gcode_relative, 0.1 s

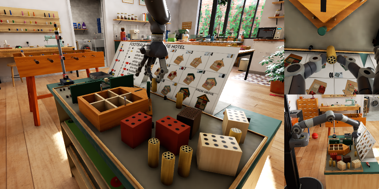R 766 142 111, 0 4 -100, 9 100 4, 21, tips 0 -23 176, 30 104 172, 0 21 178, -30 100 174. Camera 186 -328 309, 67 65 -36, 69 -72 0

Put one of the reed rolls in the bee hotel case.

G91 G1 X-1.4 Y0.2 Z7.0 A0.0 B0.0 C0.0 S6.5
M100 (thumb) 0.0 -0.9 -0.9
M100 (index) 0.0 1.4 -0.6
M100 (middle) 0.0 1.1 0.0
M100 (ring) 0.0 2.6 -0.7
